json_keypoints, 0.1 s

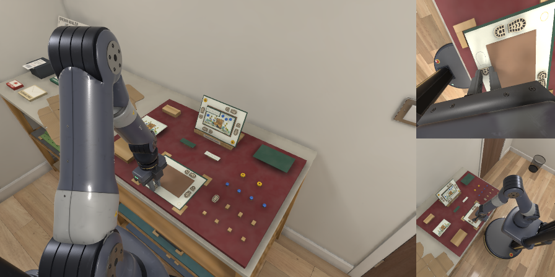R 362 182 37, 0 0 -100, 100 -1 0, 17. Base. Camera 61 -285 764, 58 43 -69, 59 -81 -1
{"arm": {"points": [361.9, 181.5, 156.9, 343.5, 182.0, 36.9, 380.6, 181.9, 36.9]}, "base": [0.0, 0.0, 0.000]}

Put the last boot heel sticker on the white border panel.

{"arm": {"points": [361.5, 181.6, 156.3, 338.2, 182.2, 36.3, 385.3, 182.0, 36.4]}, "base": [0.0, 0.2, 0.000]}
